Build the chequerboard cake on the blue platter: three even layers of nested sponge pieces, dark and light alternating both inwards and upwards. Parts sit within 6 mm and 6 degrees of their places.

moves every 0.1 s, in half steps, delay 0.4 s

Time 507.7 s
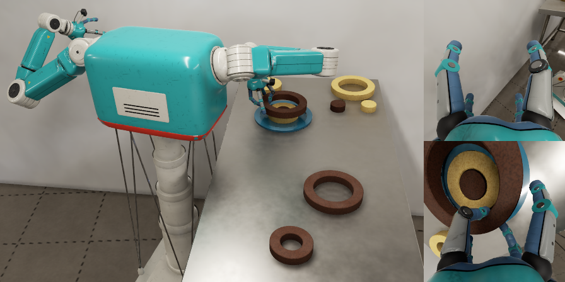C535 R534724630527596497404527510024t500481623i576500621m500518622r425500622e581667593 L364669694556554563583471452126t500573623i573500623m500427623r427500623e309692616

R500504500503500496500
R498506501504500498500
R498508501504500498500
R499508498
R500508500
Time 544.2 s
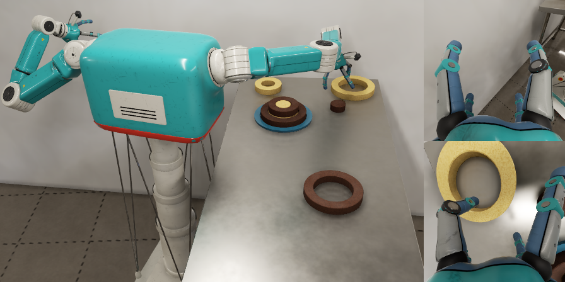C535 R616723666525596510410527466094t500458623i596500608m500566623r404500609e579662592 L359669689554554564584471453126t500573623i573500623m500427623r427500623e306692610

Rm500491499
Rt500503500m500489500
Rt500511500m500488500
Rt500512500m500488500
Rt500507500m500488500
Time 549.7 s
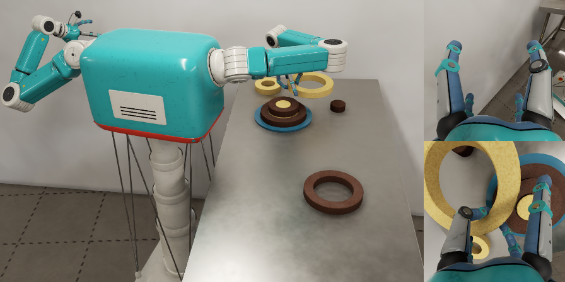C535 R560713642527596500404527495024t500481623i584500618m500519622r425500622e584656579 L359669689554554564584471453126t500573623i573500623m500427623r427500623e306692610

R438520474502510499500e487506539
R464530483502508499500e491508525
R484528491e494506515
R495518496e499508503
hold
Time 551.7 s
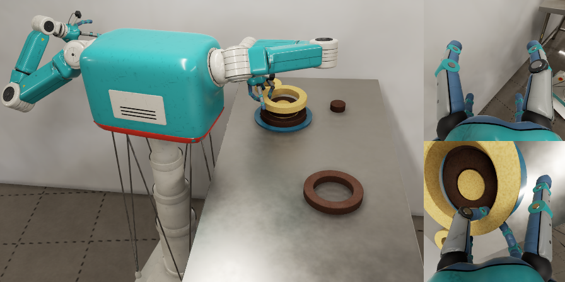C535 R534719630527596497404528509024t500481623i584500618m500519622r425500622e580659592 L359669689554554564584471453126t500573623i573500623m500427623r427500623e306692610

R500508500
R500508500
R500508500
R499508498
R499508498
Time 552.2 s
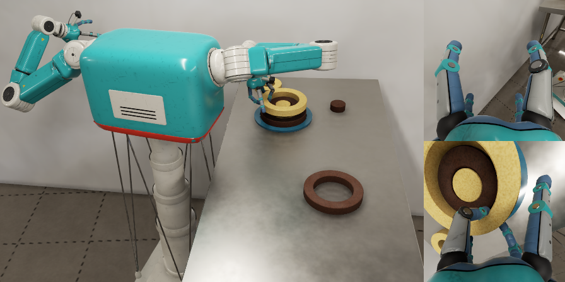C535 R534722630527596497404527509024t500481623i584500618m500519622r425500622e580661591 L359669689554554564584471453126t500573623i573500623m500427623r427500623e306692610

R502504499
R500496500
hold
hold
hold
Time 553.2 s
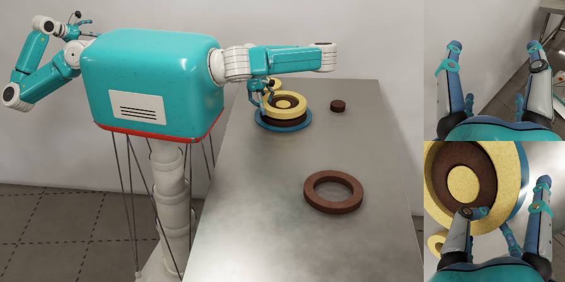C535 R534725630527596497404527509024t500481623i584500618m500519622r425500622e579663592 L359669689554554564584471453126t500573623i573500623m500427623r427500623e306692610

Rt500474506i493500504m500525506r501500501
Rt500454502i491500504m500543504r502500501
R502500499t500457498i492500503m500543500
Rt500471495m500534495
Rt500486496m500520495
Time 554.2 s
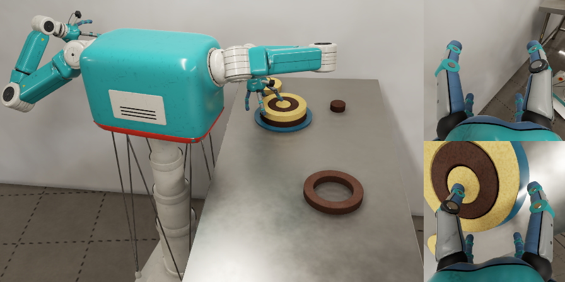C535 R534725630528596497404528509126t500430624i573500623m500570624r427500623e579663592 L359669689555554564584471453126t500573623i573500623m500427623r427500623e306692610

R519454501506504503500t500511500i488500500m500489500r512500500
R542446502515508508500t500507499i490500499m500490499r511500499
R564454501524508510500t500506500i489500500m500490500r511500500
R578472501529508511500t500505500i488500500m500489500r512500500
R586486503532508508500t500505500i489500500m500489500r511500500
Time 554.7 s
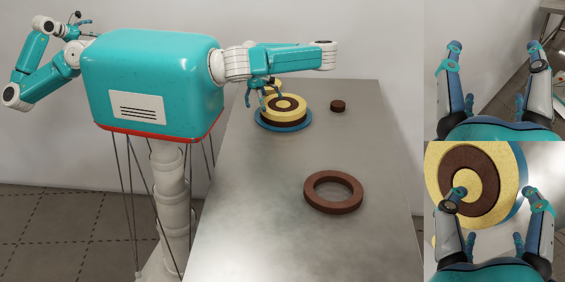C535 R534721630527596498404528510111t500438624i562500624m500563624r438500624e580661591 L359669689555554564584471453126t500573623i573500623m500427623r427500623e306692610

R594494506532510501500t500507500i495500500m500491500r505500500
R600496507527510495500t500508500i496500500m500496500r504500500
R602496508518512490500t500508500m500497500
R605496509510514490500t500501500i491500499m500492499r509500499
R604498507505516493500t500499500i499500500m500498500r501500500
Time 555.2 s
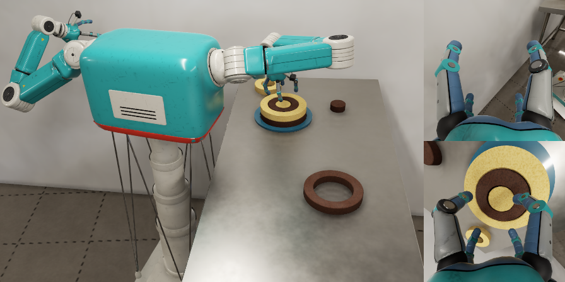C535 R554713631520596519404516523088t500447623i547500623m500548624r454500623e585647567 L359669689555554564584471453126t500573623i573500623m500427623r427500623e306692610

R605498509496516497500t500503500i496500500m500496500r504500500
R603498510489516504500t500503499i503500500m500503500r497500500
R600506512482516510500t500503500i502500500m500502500
R600518512478516514500t500501500
R582534508481514515500
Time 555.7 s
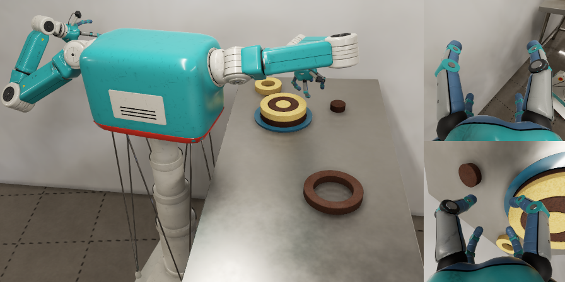C535 R582712634529592527409518537075t500453623i542500623m500541623r459500623e584640553 L359669689555554564584471453126t500573623i573500623m500427623r427500623e306692610

R557550503487512514500
R530550500491510509500
R513538500
R504522500500504500500
Re501496506
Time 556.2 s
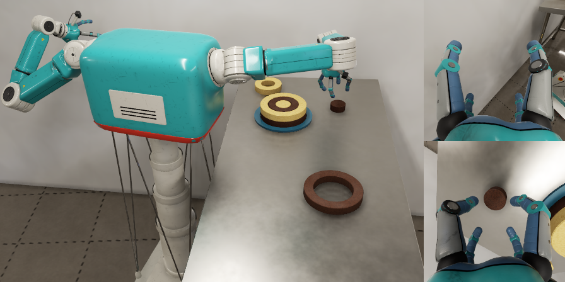C535 R606718637521597508413515546073t500456623i543500623m500543623r457500623e585646561 L359669689554554564584471453126t500573623i573500623m500427623r427500623e306692610

hold
hold
hold
hold
hold
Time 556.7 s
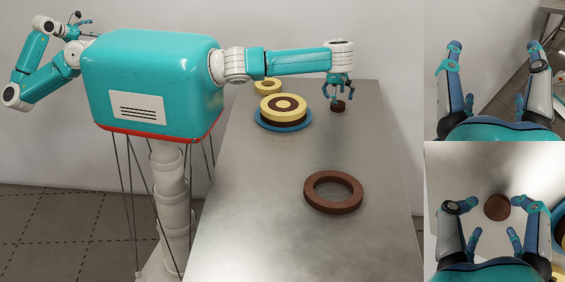C535 R609726637518598505414513550073t500456623i543500623m500543623r456500623e585652566 L359669689554554564584471453126t500573623i573500623m500427623r427500623e306692610

R498510501
R499524503
R498536501
R500540500
R499534498
R499522498
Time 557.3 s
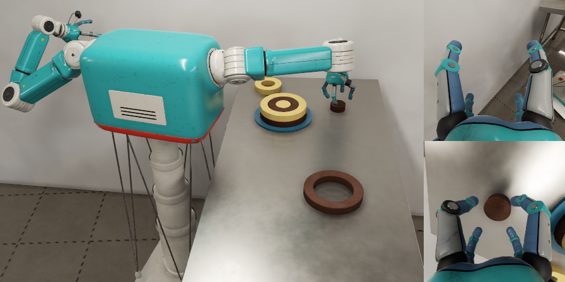C535 R609727637518598505414514550073t500456623i543500623m500543623r456500623e585651566 L359669689555554564584471453126t500573623i573500623m500427623r427500623e305692610

R500510500
hold
hold
hold
Rt500505500i495500500m500495500r505500500
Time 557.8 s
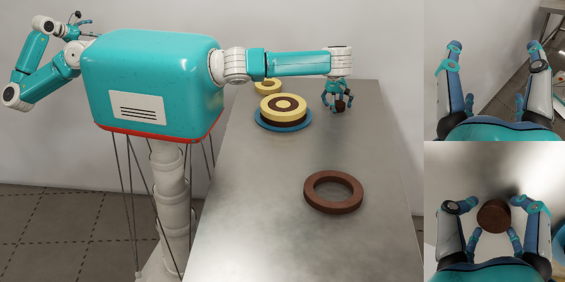C535 R609736637518598505414513550073t500456623i543500623m500543623r456500623e585656568 L359669689555554564584471453126t500573623i573500623m500427623r427500623e306692610

hold
Rt500505500i495500500m500495500r505500500
Rt500505500i495500500m500495500r505500500
Rt500505500i495500500m500495500r505500500
Rt500505500i495500500m500495500r505500500
Rt500505500i495500500m500495500r505500500
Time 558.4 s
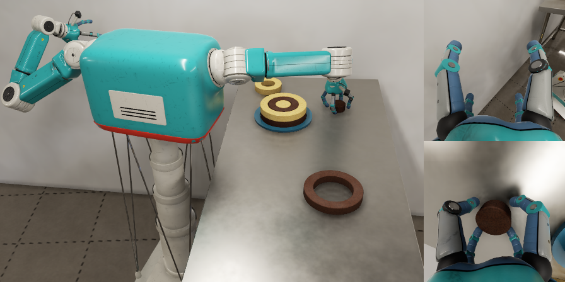C535 R609736637518598505414514550067t500460623i541500623m500541623r459500623e585657569 L359669689555554564584471453126t500573623i573500623m500427623r427500623e305692610

Rt500506500i495500500m500495500r504500500
Rt500501500i495500500m500499500r499500500
Rt500505499i494500499m500493498r506500499
Rt500509497i488500497m500486496r513500497
Rt500513495i483500494m500481493r519500494
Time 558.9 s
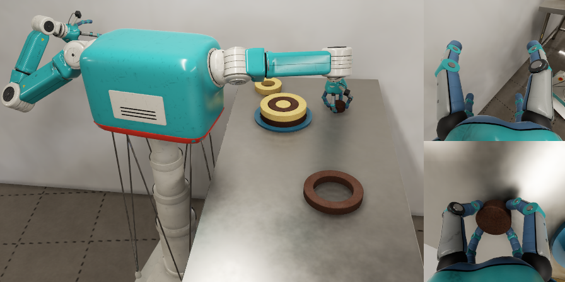C535 R609736637518598505414514550055t500466624i534500623m500535624r465500623e585657568 L359669689555554564584471453126t500573623i573500623m500427623r427500623e306692610

Rm500482494
Rt500512496r517500495
R497488499
R497472499
R487450498
R466432496
R441428491
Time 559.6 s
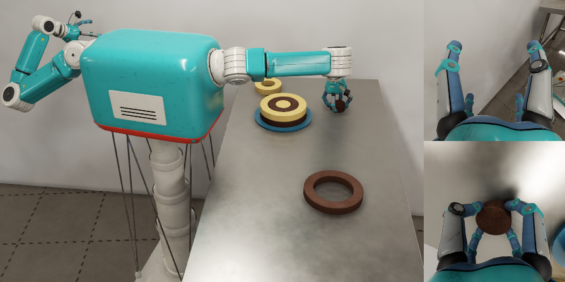C535 R609736637518598505414514550052t500468623i532500623m500533623r467500623e585657569 L359669689555554564584471453126t500573623i573500623m500427623r427500623e306692610

R420440487
R406454485
R398464485
R396468484
R397470483500502500500
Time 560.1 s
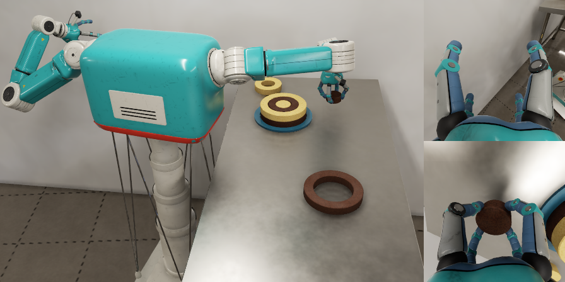C535 R602724636519598505414514550052t500468623i532500623m500533623r467500623e585649564 L359669689554554564584471453126t500573623i573500623m500427623r427500623e306692610

R396472484
R397478486
R408492486
R427512487499502503500
R450524491
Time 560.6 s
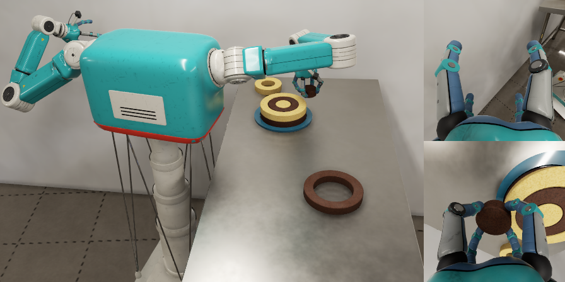C535 R575714632519598505415514550052t500468623i532500623m500533623r467500623e585644561 L359669689554554564584471453126t500573623i573500623m500427623r427500623e305692610

R476528497
R493520499
hold
R501500497
hold
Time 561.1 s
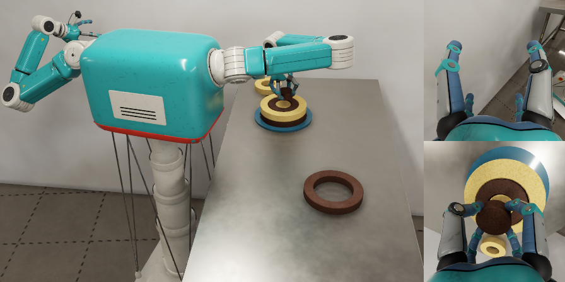C535 R553714628519598505415514551052t500468623i532500623m500533623r467500623e585648568 L359669689554554564584471453126t500573623i573500623m500427623r427500623e305692610

hold
R500498500
hold
hold
hold
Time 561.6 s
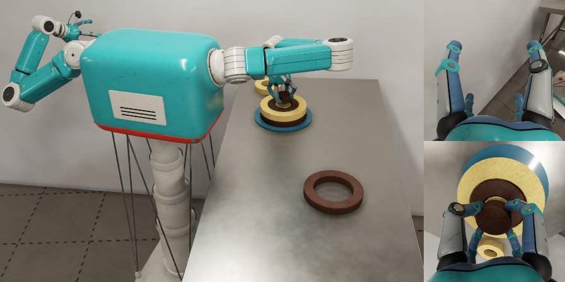C535 R552717628518598505415513551052t500468623i532500623m500533623r467500623e585650568 L359669689555554564584471453126t500573623i573500623m500427623r427500623e306692610

R500502500
R500506500e500498504
R502510499
R503508501
R500506500
R498504501
hold
R499502498
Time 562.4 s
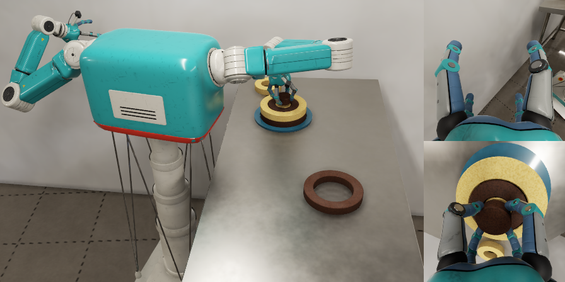C535 R553719628518598505415513551052t500468623i532500623m500533623r467500623e585650569 L359669689554554564584471453126t500573623i573500623m500427623r427500623e306692610

R501502497
hold
R500500500
R500500500m499483495
hold
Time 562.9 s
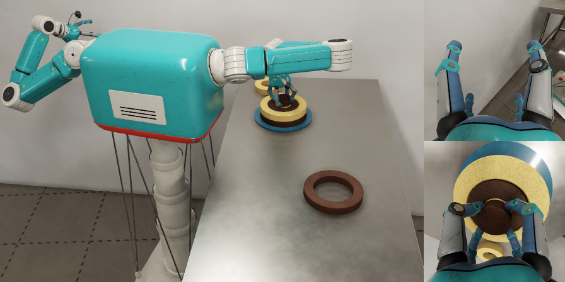C535 R553721628518598505415513551052t500468623i532500623m500533623r467500623e585651569 L359669689555554564584471453126t500573623i573500623m500427623r427500623e306692610

hold
Rt500506499i491500498m499491498r509500498
Rt500499500i499500500m500499500r501500500
Rt500499500i501500500m500501500r499500500
Rt500498500i503500500m500503500r497500500
Rt500497500i504500500m500504500r497500500
Rt500493500i507500500m500507500r493500500
Rm500505500r495500500
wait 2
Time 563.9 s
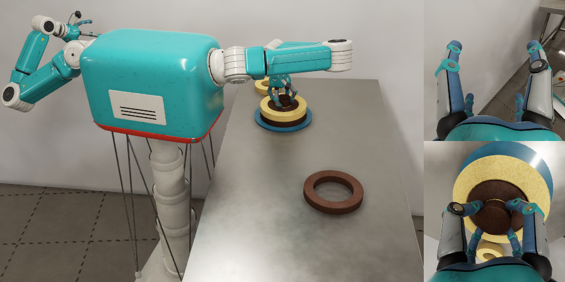C535 R553721628518598505415513551056t500466623i534500623m500535623r465500623e585651569 L359669689555554564584471453126t500573623i573500623m500427623r427500623e306692610

hold
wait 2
R500478500t500492500i509500500m500508500r492500500
R498456501t500483500i517500500m500517500r483500500
R498430508504500500500t500477500i524500500m500524500r476500500
R498418517510500501500t500476500i525500500m500525500r475500500
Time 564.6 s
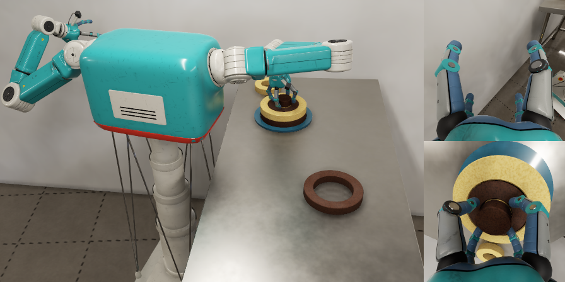C535 R553721628518598505415513551068t500459623i541500623m500541623r459500623e585651569 L359669689555554564584471453126t500573623i573500623m500427623r427500623e306692610

R497432540519498501500t500483499
R493456563528498501500t500492499i509500499m500509499r491500499
R489484576534498500500t500498500
R489506581535498497500
R488520591527500499500
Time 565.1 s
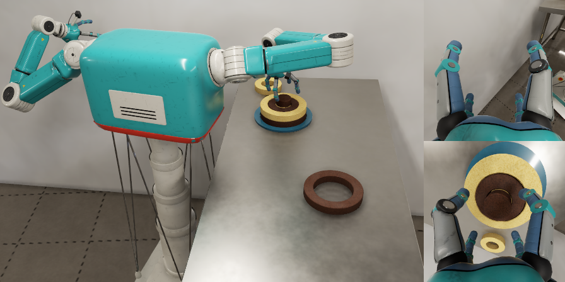C535 R552708630518598508415511552114t500436624i564500624m500564624r436500624e585645567 L359669689554554564584471453126t500573623i573500623m500427623r427500623e306692610

R488526600517500502500
R489526606509500504500
R489526606498500505500
R490524594485500510500e464522597
R491522580473500513500
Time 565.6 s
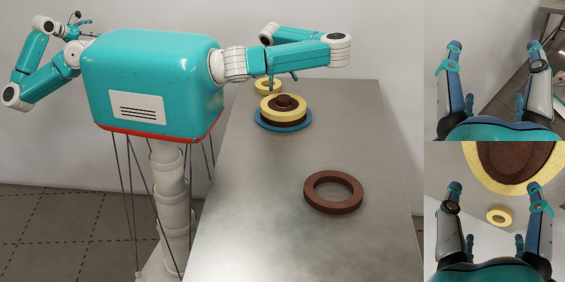C535 R550705651518592534414497552126t500427623i573500623m500572623r428500623e584650576 L359669689554554564584471453126t500573623i573500623m500427623r427500623e306692610

R493520567468502513500
R495526557466502514500
R495534549468500513500
R497540540474500512500
R498538526485502506500
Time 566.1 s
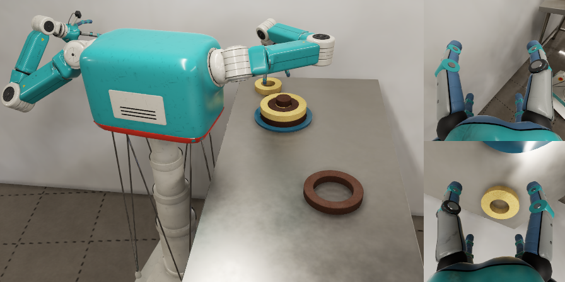C535 R547712677511596527415495552126t500427623i573500623m500573623r428500623e576658599 L359669689554554564584471453126t500573623i573500623m500427623r427500623e306692610

R500530509492502502500
R500516500
hold
R500498500
hold
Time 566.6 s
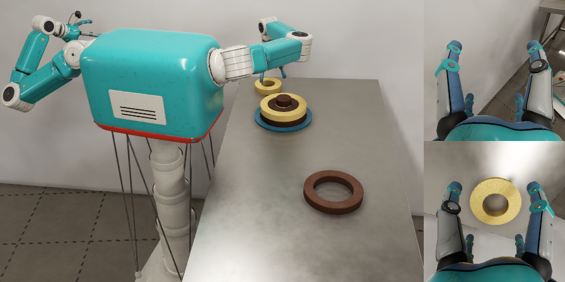C535 R545722689500600501416500554126t500427623i573500623m500573623r428500623e563663618 L359669689554554564584471453126t500573623i573500623m500427623r427500623e306692610

hold
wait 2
R499510498
R496524497
R496536497
R497540499
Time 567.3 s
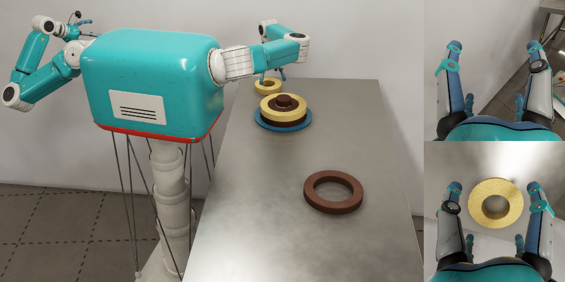C535 R545724690500600500416500554126t500427623i573500623m500573623r428500623e561665619 L359669689555554564584471453126t500573623i573500623m500427623r427500623e306692610

R499534498
R499522498
R500508500
hold
hold
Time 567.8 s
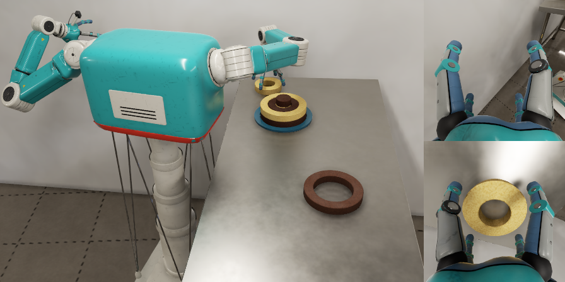C535 R545732689500600500416500554126t500427623i573500623m500573623r428500623e560668619 L359669689554554564584471453126t500573623i573500623m500427623r427500623e306692610

Rt500504500i495500500m500495500r505500500
Rt500505500r506500500
Ri495500500m500495500
Rt500503500i496500500m500496500r505500500
Rt500503500i495500500m500495500r505500500
Rt500503500m500495500r505500500
Rt500503500i501500500m500501500r499500500
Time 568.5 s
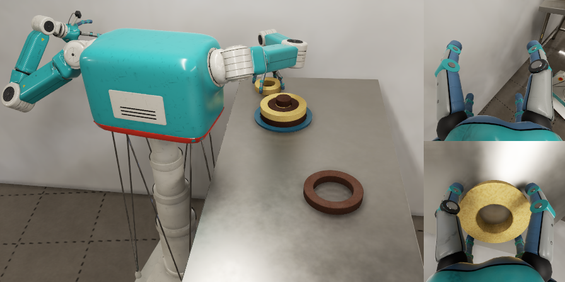C535 R545735690500600500416500554122t500432624i568500623m500568623r433500623e559670619 L359669689554554564584471453126t500573623i573500623m500427623r427500623e306692610

Rt500501500i498500501m500499501r502500501
Rt500505501i489500502m500489502r511500502
Rt500510502i480500502m500479502r521500502
Rt500515502i475500501m500474501r526500501
hold
R501496497i476500502
R501482497
R501462493501498502500
R501440477501494502500
R505428454500490500500
R508430432500490500500e554460445
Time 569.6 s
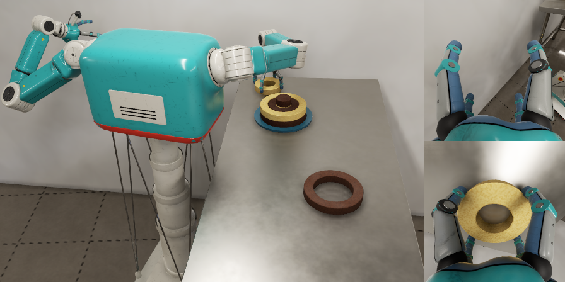C535 R545735689500600500416500554113t500437624i563500623m500563623r437500623e560670619 L359669689554554564584471453126t500573623i573500623m500427623r427500623e306692610

R511438416500490500500
R513448406500488500500
R511454403498488501500
R510456401498490501500
R512454400498490501500
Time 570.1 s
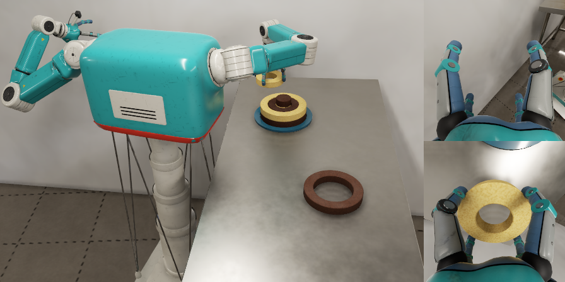C535 R546721680500600501413500549113t500437624i563500623m500563623r437500623e569663611 L359669689555554564584471453126t500573623i573500623m500427623r427500623e306692610

R513456402498488501500
R512458405499488503500
R512470405499490503500
R510486410500490500500
R507512430500490500500
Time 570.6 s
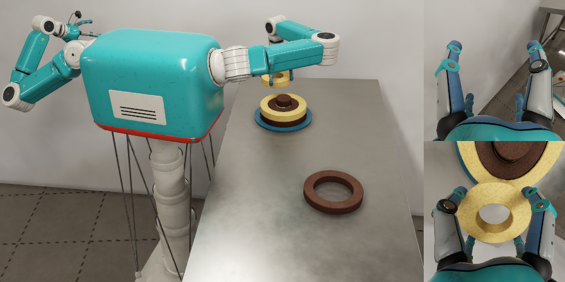C535 R549708655500600501408500540113t500437624i563500623m500563623r437500623e581654589 L359669689555554564584471453126t500573623i573500623m500427623r427500623e306692610

R506532456498494501500
R503536480498496501500
R501526493
R499514498
hold
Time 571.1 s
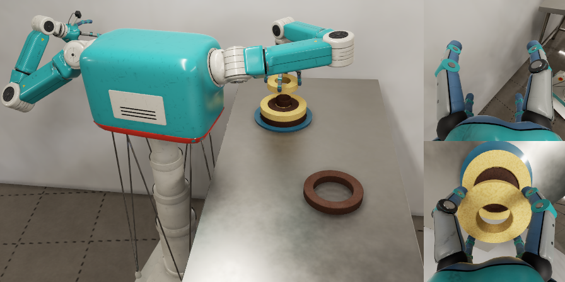C535 R552704631500600501405500530113t500437624i563500623m500563623r437500623e585645566 L359669689555554564584471453126t500573623i573500623m500427623r427500623e306692610

hold
hold
hold
hold
hold
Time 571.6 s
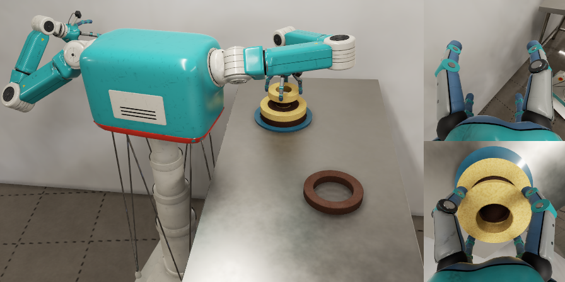C535 R553711628500600501404499529113t500437624i563500623m500563623r437500623e585646564 L359669689554554564584471453126t500573623i573500623m500427623r427500623e306692610

R500500500
R502504499
R501508497i476499502m499476502r525499502
R501508497i476499502m499476502r525499502
R499508498i476499502m499476502r525499502
R500510500i476499502m499476502r525499502
R500510500i476499502m499476502r525499501
R499508498i476499502m499476502r525499501
R499508498i476499502m499476502r525499501e498498505
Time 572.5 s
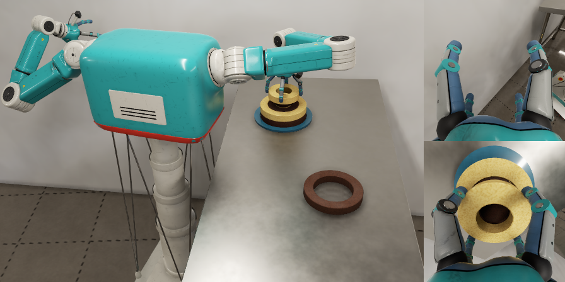C535 R553712628500600501404499529113t500437624i563500623m500563623r437500623e585647564 L359669689554554564584471453126t500573623i573500623m500427623r427500623e306692610

R499508498i476499502m499476502r525499501
R500508500i476498502m499476502r525499501
R500510500i476498502m499476502r525498501
R500508500i476498502m499476502r525498501
R500508500i476498502m499476502r525498501
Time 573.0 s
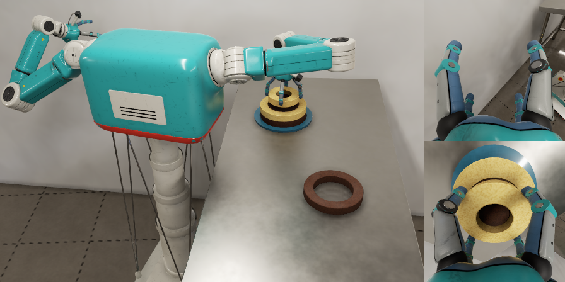C535 R553716628500600500404499529113t500437624i563500623m500563623r437500623e585648564 L359669689554554564584471453126t500573623i573500623m500427623r427500623e306692610

R499508498i476498502m499476502r525498501
R499504498i476498502m499476502r525498501
R499502498i476498502m499476502r525498501
Ri476498502m499476502r525498501
R500500500i476498502m499476502r525498501
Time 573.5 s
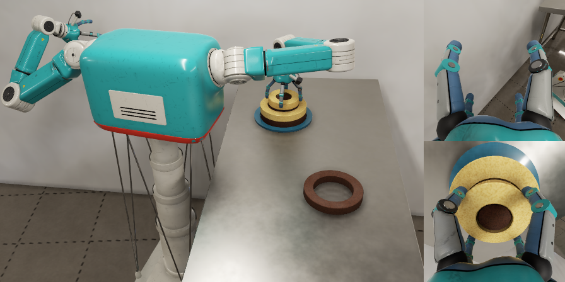C535 R553719629500600501404499529113t500437624i563500623m500563623r437500623e585649565 L359669689555554564584471453126t500573623i573500623m500427623r427500623e306692610

Ri475498502m499476502r525498501
Ri475498502m499476501r524498501
Ri475498502m499476501r524498501
Ri475498502m499476502r525498501
Rt500513502i485498502m499478502r515498502
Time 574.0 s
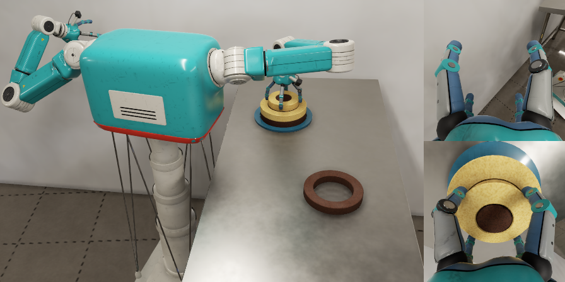C535 R553720629500600501404500529113t500437624i563500623m500563623r437500623e585650565 L359669689555554564584471453126t500573623i573500623m500427623r427500623e306692610

Rt500507503i491499503m499485503r508499502
Rt500499502i510499499m500497503r490499499
Rt500495500i520500494m500504501r479500494
Rt500495499i530500486m500507499r470500486
Rt500496499i520500490m500508498r479500489
Rt500495499i513500491r486500491
Ri507500494r493500495
Ri503500497r496500496
R502494499i503500497
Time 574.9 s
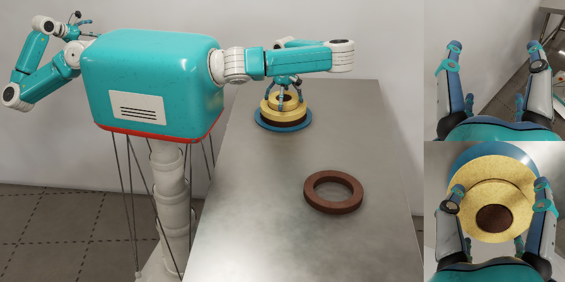C535 R553720629500600501404500529123t500431624i586500616m500568624r414500616e585650565 L359669689554554564584471453126t500573623i573500623m500427623r427500623e306692610

R499482498i503500497
R499468498i502500498
R500458500i504500496r498500498
R500458500r498500498
R500468500r498500498
